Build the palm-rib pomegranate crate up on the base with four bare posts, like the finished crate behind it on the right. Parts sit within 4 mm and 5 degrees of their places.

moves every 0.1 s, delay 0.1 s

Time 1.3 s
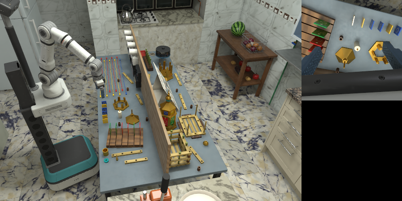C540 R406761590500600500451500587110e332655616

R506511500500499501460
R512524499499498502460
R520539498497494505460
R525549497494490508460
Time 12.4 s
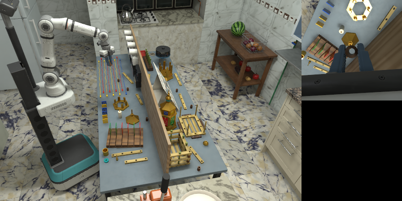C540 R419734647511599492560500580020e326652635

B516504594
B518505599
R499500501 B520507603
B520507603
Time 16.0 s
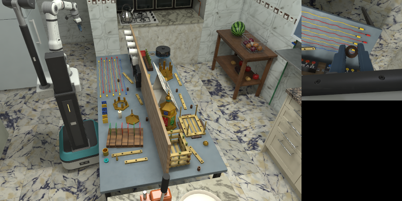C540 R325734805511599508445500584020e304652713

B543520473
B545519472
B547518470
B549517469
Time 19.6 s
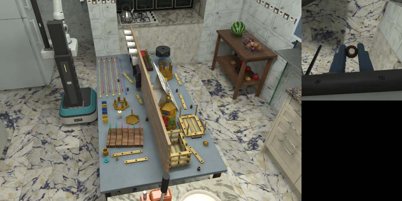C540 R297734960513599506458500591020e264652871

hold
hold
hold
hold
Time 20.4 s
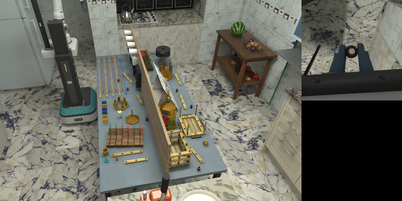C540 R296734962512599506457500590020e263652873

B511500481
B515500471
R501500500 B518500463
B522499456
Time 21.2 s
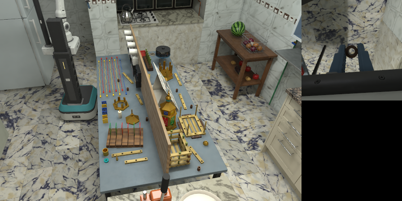C540 R313734969513599504471500596020e267652887

B540497426
B542496419
B544495413
B547493410
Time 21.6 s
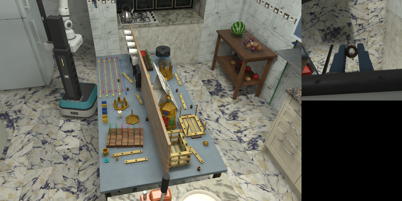C540 R334734975514599501489500599020e273652902

R503501501 B548492407
B548492402
B551488404
B554485409
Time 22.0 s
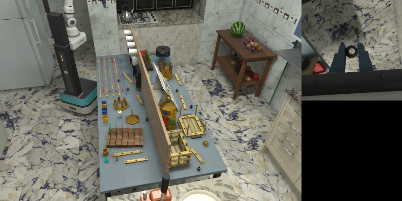C540 R360734973514599498514500599020e284652918

B553488410
B552488409
B556482418
B555482418
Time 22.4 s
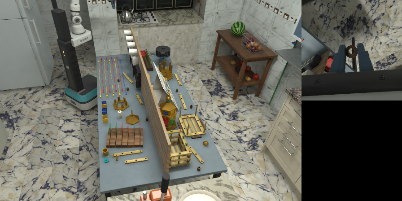C540 R388733965513599495540500592020e301652932

B551486418
B551482420
B551477431
B547479427
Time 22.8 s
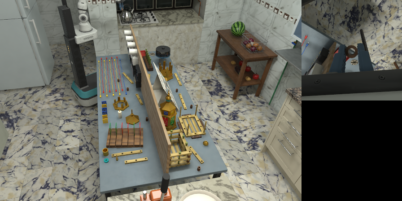C540 R414733953512599491562499579020e322651943

B542480425
B542475436
B539472441
B533474440
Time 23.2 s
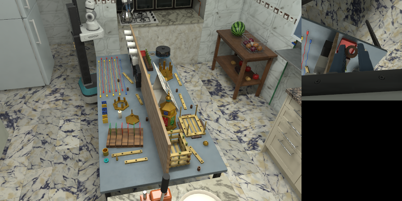C540 R434733938510599489577499564020e341651948

B530473445
B528468459
B524468461
B519469464
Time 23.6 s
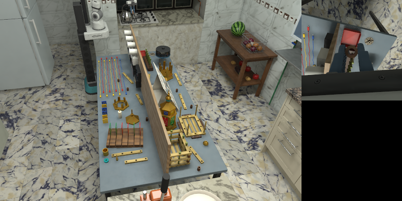C540 R447734922507599488587500550020e357651949

R496497503 B517467473
B514464484
B509465489
B505464496
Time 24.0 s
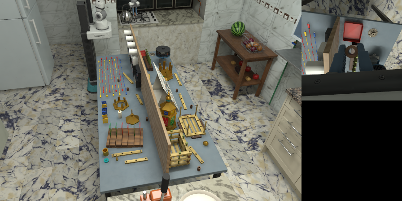C540 R453734912505599487592500540020e365652949

hold
B502463504
B505463501
R501500501 B508463500
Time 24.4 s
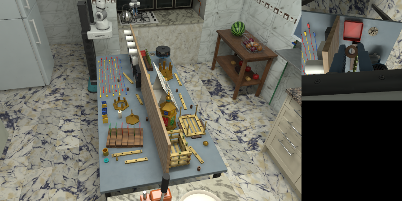C540 R453734911505599487592500539020e367652949

B512464506
B516464512
B520464515
B522465517
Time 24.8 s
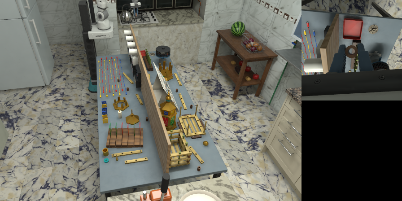C540 R456734909505599487593500536020e371652948

B525465518
B529466518
B532466519
B534467519
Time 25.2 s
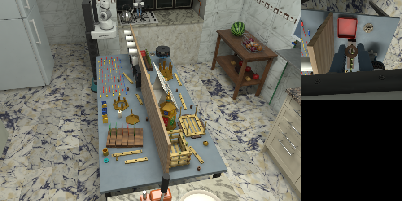C540 R466734910505599487593500536020e380652949

B537467519
B539468519
B542468519
B544469520
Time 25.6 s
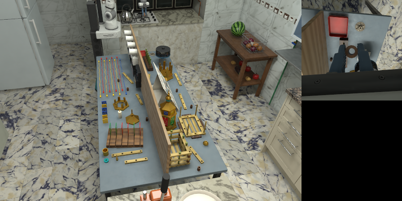C540 R481734911505599487593500536020e395652951

B546469520
R500500501 B548470520
B550471521
B552472521
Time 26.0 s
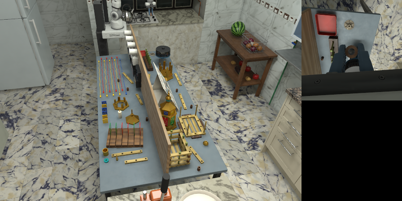C540 R499734913505599487593500536020e413652953

B553473521
B554473521
B555474522
B556475522
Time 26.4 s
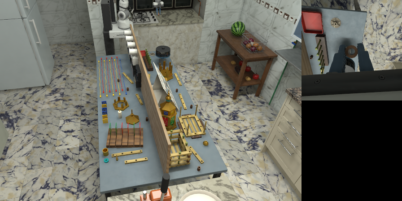C540 R521734916505599487593500536020e435652955

B556476522
B557477523
B557478523
B557479523
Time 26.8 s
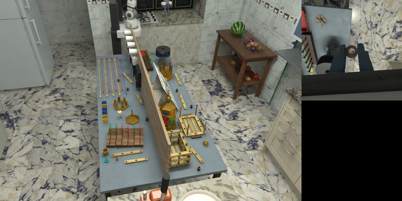C540 R544734918505599487593500536020e458652958

B557480524
B556481524
B556482524
B555483525
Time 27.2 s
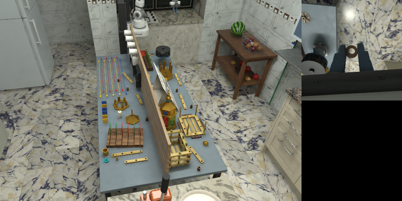C540 R568734921505599487593500536020e482652960

B554484525
B553485525
B552486526
B550487526
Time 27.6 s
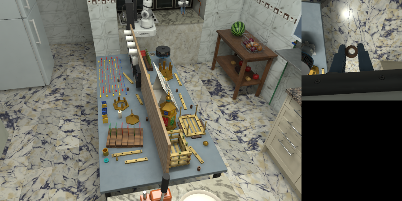C540 R590734923505599487593500536020e504652963

B549487526
B547488526
B544489527
B542490527
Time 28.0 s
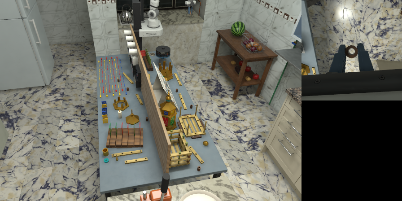C540 R611734925505599487593500536020e525652965

B540491527
B538491527
B536492527
B533493528
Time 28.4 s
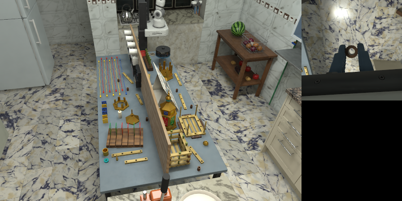C540 R630734927505599487593500536020e545652967

B529493528
B526494528
B524494528
B521495528
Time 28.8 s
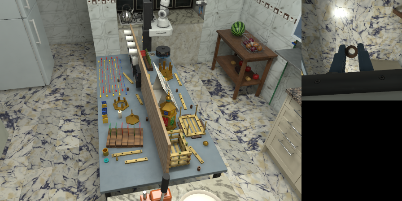C540 R640734929505599487593500536020e554652968

B518495527
B514496523
B511496520
B508497516
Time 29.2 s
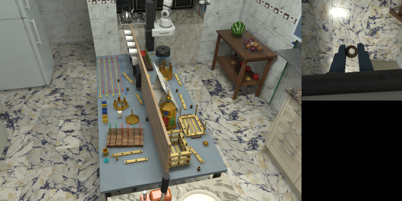C540 R649734932505599487592500538020e562652969

hold
B502497510
B504497503
B508498494
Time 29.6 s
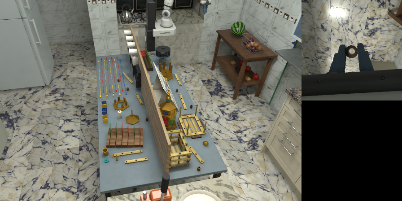C540 R652734934505599487592500540020e564652970

B512498484
B516497472
R500500499 B520497462
B525496455
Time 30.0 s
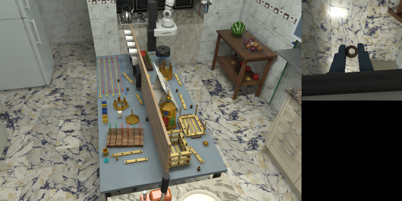C540 R655734930505599487593500537020e569652970

B529496451
R501501499 B532497446
B535496440
B539495433
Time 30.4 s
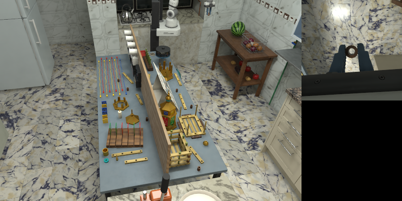C540 R660734915503599487597500524020e580652966

B542495427
B543495421
R498499501 B546493413
B550490411
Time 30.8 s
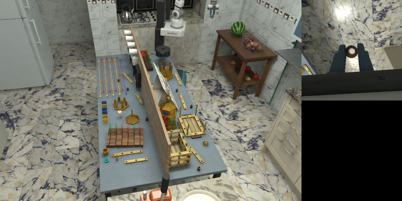C540 R664734894500599486600500506020e595652959

B551491411
R500500501 B550493409
B554488412
B555485415
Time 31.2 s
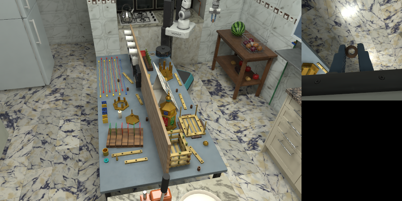C540 R661733866497599486598500480020e611652945

B551490415
B551488415
B554481429
B553482424
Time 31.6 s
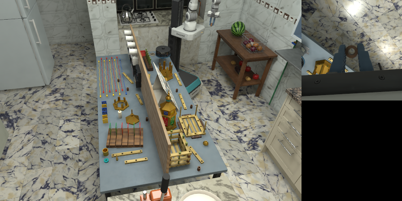C540 R652733839494599487589499455020e625652927

B549485420
B550481421
B549476427
B545479425
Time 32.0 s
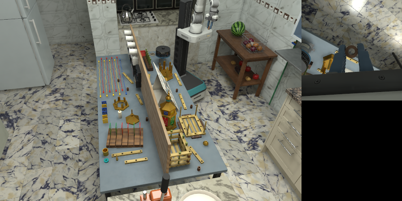C540 R641733815491599488576499435020e634651907

B540479427
B540473442
B536471446
B530473446
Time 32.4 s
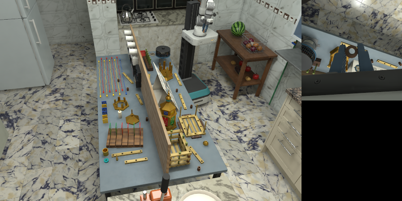C540 R625733796489599491561500421020e639651888

B527471452
B525467467
B520468471
R500500500 B515468474
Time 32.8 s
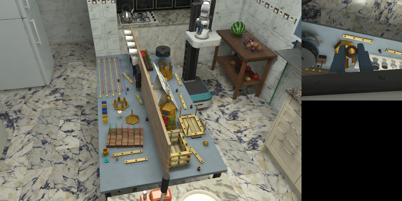C540 R611734784488599493548500412020e640652874

B511466485
B507465494
R499501499 B503465499
hold
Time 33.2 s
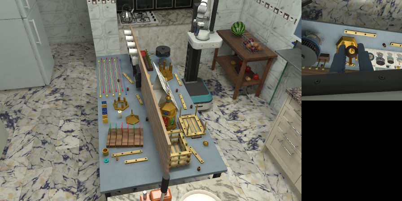C540 R604734780488599495541500409020e640652868

hold
hold
hold
hold
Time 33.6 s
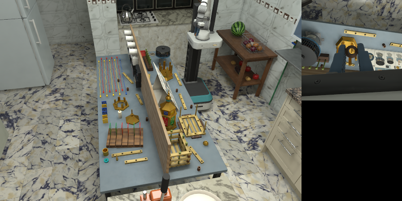C540 R605734780487599494542500409020e640652868

hold
R500500500
hold
hold
B500500500
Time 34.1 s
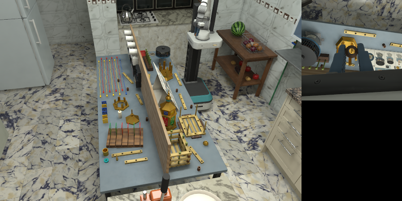C540 R605734780487599494542500409020e640652868

B502500500
B506500501
B511500501
B515500502
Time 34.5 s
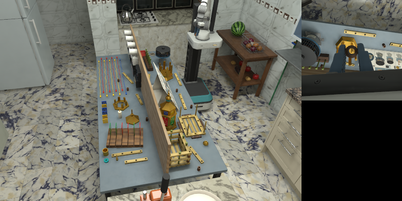C540 R605734780488599494542500409020e640652868

B519500504
B524500505
B528500507
B531501509
